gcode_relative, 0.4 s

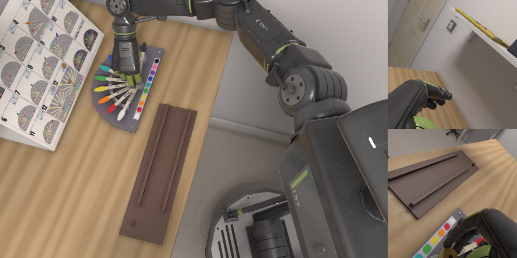R 386 -523 63, 0 0 -100, 17 98 0, 25, tips 15 27 124, 24 67 125, 6 67 125, -10 40 66, -22 39 59. L 492 129 412, 70 -62 -35, -65 -76 3, 96, tips 15 12 123, 21 -106 124, 4 -106 125, -13 -107 122, -28 -104 102. Base. Camera 309 59 1035, -6 -37 -93, -98 18 -1

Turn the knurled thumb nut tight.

T1 G91 G1 X0.1 Y-0.3 Z0.6 A0.2 B0.3 C4.8 S22.9
T1 M100 (thumb) 0.1 1.9 0.0
T1 M100 (index) -0.3 0.3 0.3
T1 M100 (middle) 0.0 1.1 0.1
T2 G91 G1 X-0.2 Y0.4 Z0.0
